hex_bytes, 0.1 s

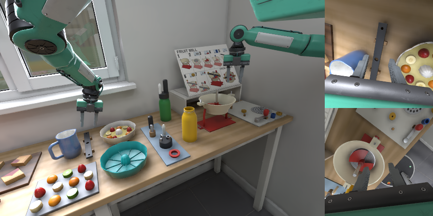R 343 200 766, 0 100 1, 94 0 -34, 44. L -395 338 673, -27 95 -14, 84 30 44, 46. Base. Camera 440, -3 39 92, 100 8 0

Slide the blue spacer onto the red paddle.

8888F98398007FF98C99180080080080080080093F800800800
